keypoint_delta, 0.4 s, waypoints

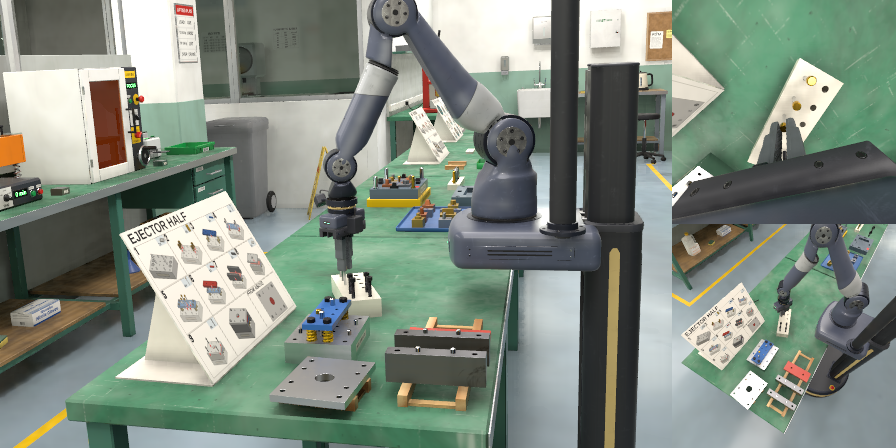R -2 443 1649, 0 100 0, 61 0 80, 10. Base. Camera 531, -1 21 98, 100 5 0

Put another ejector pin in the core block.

R499420490505499508494499493 B500500500
